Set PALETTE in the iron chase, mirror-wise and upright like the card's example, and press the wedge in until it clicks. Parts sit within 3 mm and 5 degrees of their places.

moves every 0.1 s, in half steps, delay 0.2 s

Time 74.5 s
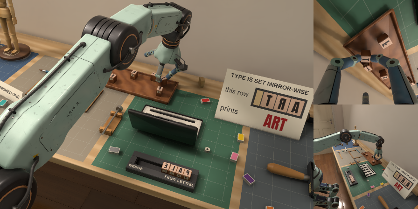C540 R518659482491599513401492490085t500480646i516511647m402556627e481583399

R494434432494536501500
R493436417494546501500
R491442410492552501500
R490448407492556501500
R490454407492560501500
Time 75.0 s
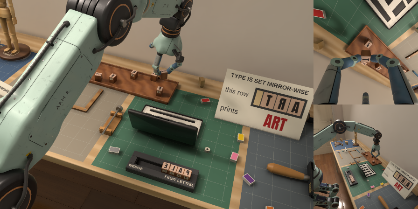C540 R516642465494599512403492521085t500480646i516511647m402556627e475556385

R490456407492564501500
R490462407491568498500
R492466406491570498500
R492470406494570498500
R492476406494570498500
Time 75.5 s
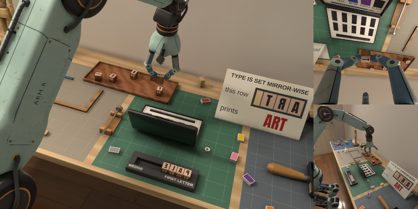C540 R513630437501600507436495577085t500480646i516511647m402556627e466537367

R491482403495570496500
R492486406498568496500
R491494403498568496500
R491504400498568496500
R490520402499566494500
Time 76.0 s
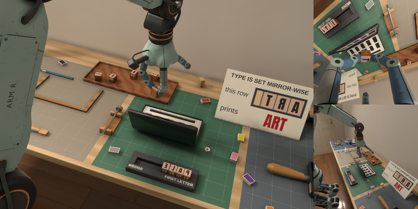C540 R511626413507600503490497599085t500480646i516511647m402556627e456527349

R490536407499564494500
R492558418499560494500
R493574434502554494500
R497580455502546494500
R498578473501538496500
